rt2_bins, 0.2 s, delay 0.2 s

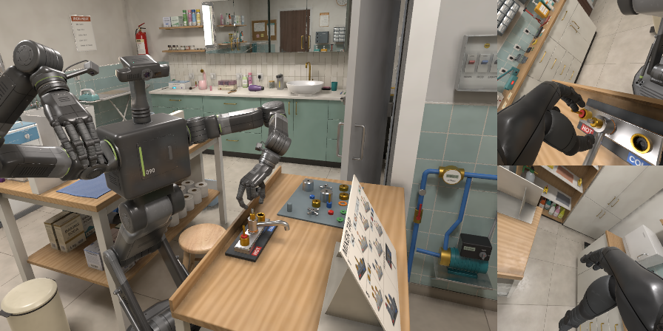R 369 -343 465, 0 0 -100, 100 0 0, 96, tips 15 -12 123, 21 106 124, 4 106 125, -13 107 122, -28 104 102. L 398 146 151, 10 -5 -99, 31 95 -2, 48, tips 16 -15 124, 24 -78 126, 7 -78 125, -10 -40 66, -22 -39 59. Base. Camera 1116 -592 703, -65 66 -37, 72 69 -4

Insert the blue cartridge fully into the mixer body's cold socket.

0 127 129 128 128 128 128 0 128 128 128 128 128 128 128 128 128 128 128 128 128 128 128 136 164 123 126 130 172 127 128 128 128 128 128 128 128 128 128 128 128 128 128 128 128 128 128 128
